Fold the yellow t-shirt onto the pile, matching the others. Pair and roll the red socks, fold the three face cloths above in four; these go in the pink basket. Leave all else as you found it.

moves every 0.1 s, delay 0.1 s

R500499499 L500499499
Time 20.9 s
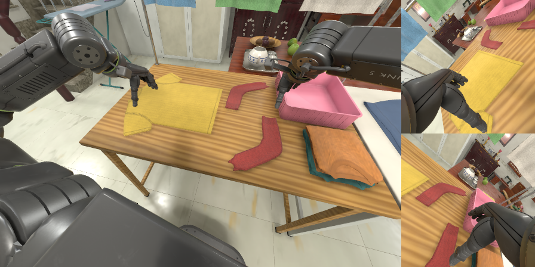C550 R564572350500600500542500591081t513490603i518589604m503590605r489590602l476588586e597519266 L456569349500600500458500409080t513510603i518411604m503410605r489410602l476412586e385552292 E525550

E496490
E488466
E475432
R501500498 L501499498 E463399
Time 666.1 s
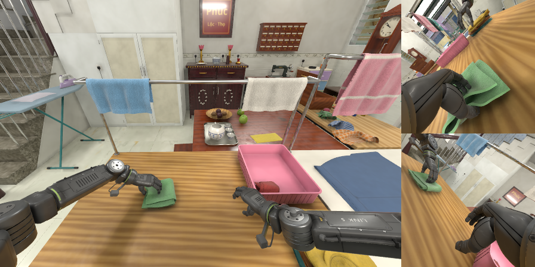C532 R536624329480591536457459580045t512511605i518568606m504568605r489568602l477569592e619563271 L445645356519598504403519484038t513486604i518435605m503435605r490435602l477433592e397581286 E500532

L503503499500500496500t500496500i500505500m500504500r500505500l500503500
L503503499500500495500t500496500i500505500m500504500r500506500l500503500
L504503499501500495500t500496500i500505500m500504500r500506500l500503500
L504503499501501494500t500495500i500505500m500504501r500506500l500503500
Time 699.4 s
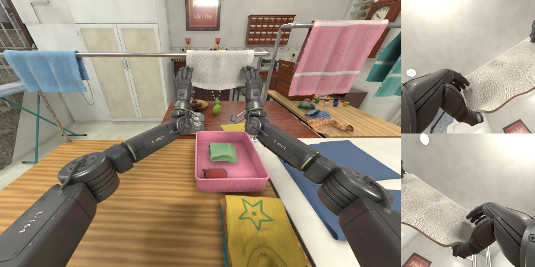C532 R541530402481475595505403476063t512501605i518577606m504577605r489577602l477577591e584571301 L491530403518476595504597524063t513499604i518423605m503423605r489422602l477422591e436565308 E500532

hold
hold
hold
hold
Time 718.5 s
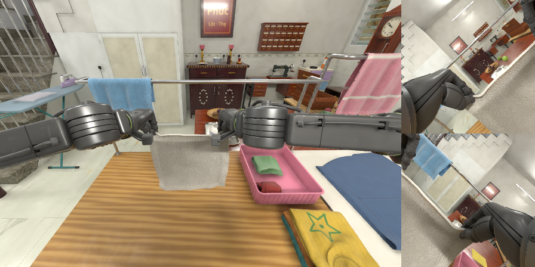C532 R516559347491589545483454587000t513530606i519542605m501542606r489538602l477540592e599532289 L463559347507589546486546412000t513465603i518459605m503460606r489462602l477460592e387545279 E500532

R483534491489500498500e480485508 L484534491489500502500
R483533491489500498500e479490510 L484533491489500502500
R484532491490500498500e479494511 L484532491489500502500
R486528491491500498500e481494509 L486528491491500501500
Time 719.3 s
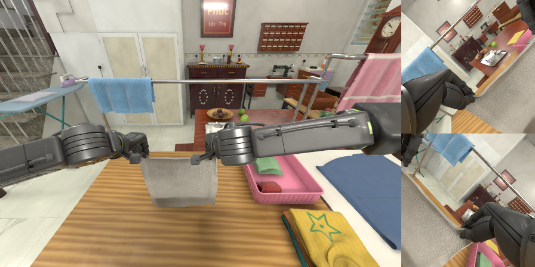C532 R507577342495596528482472594000t513530606i519542605m501542606r489538602l477540592e588526294 L455576342505596528485529405000t513464603i518458605m502460606r489462602l477460592e382550272 E500532

hold
hold
hold
hold
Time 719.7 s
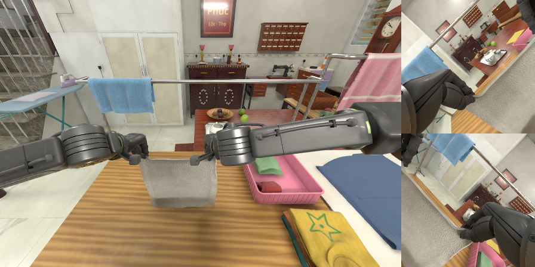C532 R507577342495596527482473594000t513530606i519542605m501542606r489538602l477540592e587525294 L454577342505596528485528405000t513464603i518458605m502460606r489462602l477460592e382551272 E500532

hold
hold
L502499499
R502500500
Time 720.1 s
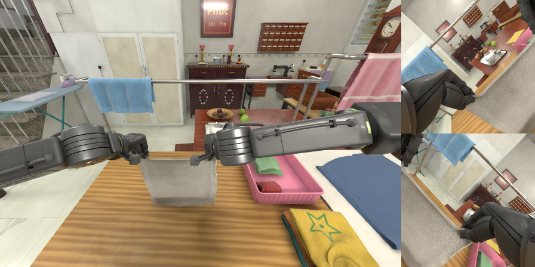C532 R507577342495596527482473594000t513530606i519542605m501542606r489538602l477540592e587525294 L454577342505596528485528405000t513464603i518458605m502460606r489462602l477460592e382551272 E500532

hold
hold
R501499499
hold
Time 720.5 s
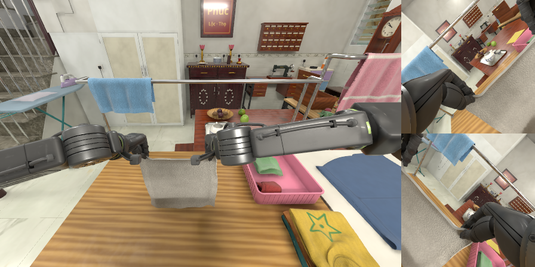C532 R507577342495596527482473594000t513530606i519542605m501542606r489538602l477540592e587526294 L455577342505596528485528405000t513464603i518458605m502460606r489462602l477460592e382550272 E500532

hold
hold
hold
hold
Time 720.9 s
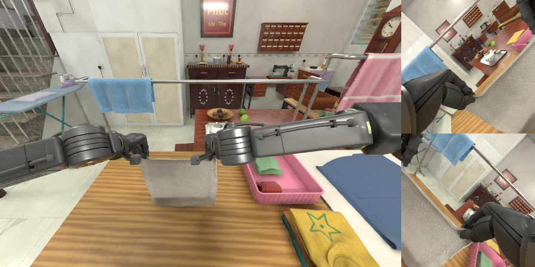C532 R507577342495596527482473594000t513530606i519542605m501542606r489538602l477540592e587526294 L455577342505596528485528405000t513464603i518458605m502460606r489462602l477460592e382550272 E500532

hold
hold
hold
hold
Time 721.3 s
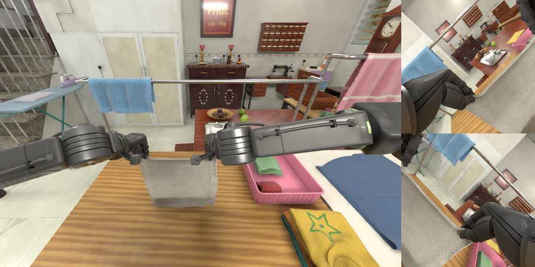C532 R507577342495596527482473594000t513530606i519542605m501542606r489538602l477540592e587526294 L455577342505596528485528405000t513464603i518458605m502460606r489462602l477460592e382550272 E500532

hold
hold
hold
hold
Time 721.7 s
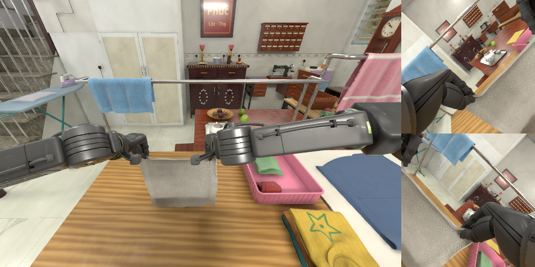C532 R507577342495596527482473594000t513530606i519542605m501542606r489538602l477540592e587526294 L455577342505596528485528405000t513464603i518458605m502460606r489462602l477460592e382550272 E500532

hold
hold
R501496494 L500494495499500501500
R501492491499500500500 L500489493498500501500
R501492492 L500489494497500501500
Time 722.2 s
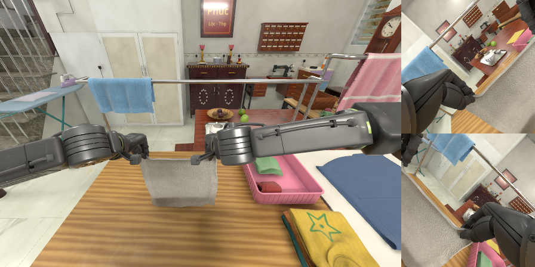C532 R507577342495596527482473594000t513530606i519542605m501542606r489538602l477540592e587526294 L455577341505596528485528405000t513464603i518458605m502460606r489462602l477460592e382550272 E500532

R501496498498500499500 L501493500
R501504510 L500503510497499501500
R500512521498500499500 L500511521
R501517527498500500500 L500517526498500501500
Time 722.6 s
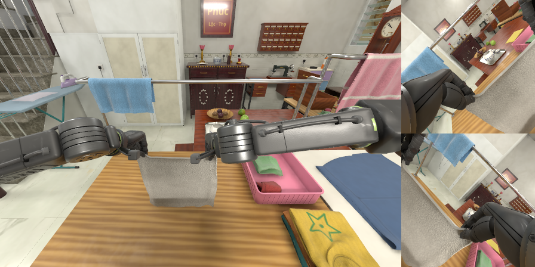C532 R507575341495597525482474595000t513530606i519542605m501542606r489538602l477540592e587525294 L454574341504597525485525404000t513464603i518458605m502460606r489462602l477460592e382549273 E500532

R501518528e494512509 L501519527498500500500
R501518526499500500500e494511509 L501518526
R501518524e493511509 L501518524499500500500
R501518523499500500500e492512509 L500519523
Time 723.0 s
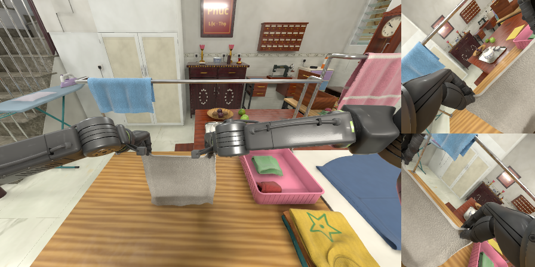C532 R507581349496597523482476595000t513530606i519542605m501542606r489538602l477540592e585528296 L454580349503597522485523404000t513464603i518458605m502460606r489462602l477460592e385551277 E500532

R501519523499500500500 L500520523499500501500
R501520523 L500521523
R501521522499500500500 L501521522499500500500
R501522522499500500500 L501522521499500500500
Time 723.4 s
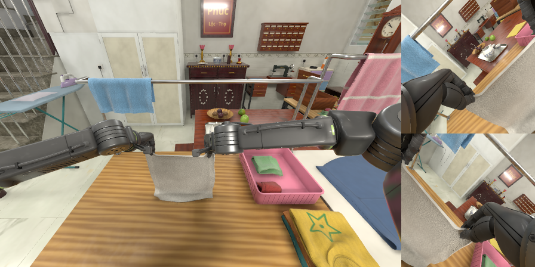C532 R507587357496597522481478596000t513530606i519542605m501542606r489538602l477540592e583532299 L454586357503598521485521404000t513464603i518458605m502460606r489462602l477460592e388553281 E500532

R501522521498500500500 L501522520499500500500
R501522521 L500522520498500501500
R500523520 L500522520e512506513
R501523520499500499500 L500523520e511505512
